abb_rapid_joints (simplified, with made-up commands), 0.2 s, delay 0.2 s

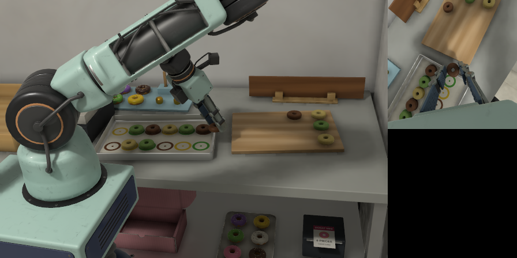R joints 71 62 72 129 -109 63 -75, 490 -164 82, 37 -29 -88, -63 -77 -1, 37. Torso joints 385. Camera -559 -437 664, 83 27 -49, 26 -96 -8
MoveAbsJ [71.1,61.9,72.1,129.2,-108.9,62.7,-74.7], v10, fine, tool0;
g_MoveTo 37.5;
Set_torso [385.1];

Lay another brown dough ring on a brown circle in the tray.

MoveAbsJ [57.0,63.2,73.1,132.5,-106.3,71.8,-58.5], v300, fine, tool0;
g_MoveTo 36.7;
